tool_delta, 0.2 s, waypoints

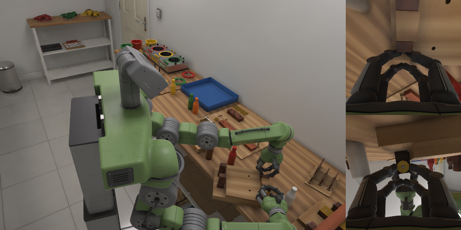R 449 879 659, 17 34 93, -97 -9 21, 20, tips 19 -18 146, 18 18 146, -18 5 142, -18 -7 142. L 473 892 775, -1 100 0, -98 -1 19, 6, tips 18 12 145, 18 -10 144, -18 -4 146, -18 5 145. Base. Camera 961, 2 59 80, 100 -4 0

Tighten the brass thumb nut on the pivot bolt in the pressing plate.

R500499500496500511484t500527487i500463479m500477485r500525486 L500499500500500501494t500462472i500551449m500552442r500448444 B500499500
